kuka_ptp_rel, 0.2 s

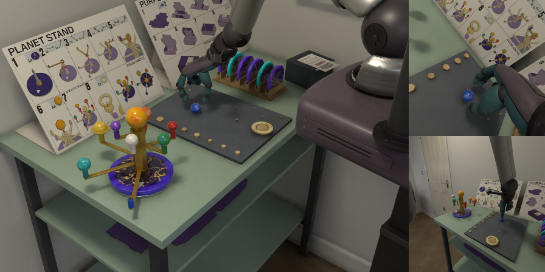R joints 8 63 -1 92 -75 -24 43, 607 -6 62, 0 0 -100, 87 48 0, 43, tips 15 18 125, 24 76 126, 6 76 125, -10 40 66, -22 39 59. Torso joints 863. Base. Camera -308 833 764, 60 -57 -56, -69 -72 0

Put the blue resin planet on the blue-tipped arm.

PTP_REL {A1 -0.01, A2 2.51, A3 -0.17, A4 -1.45, A5 2.20, A6 -0.46, A7 -2.33}
GRIP(43.3)
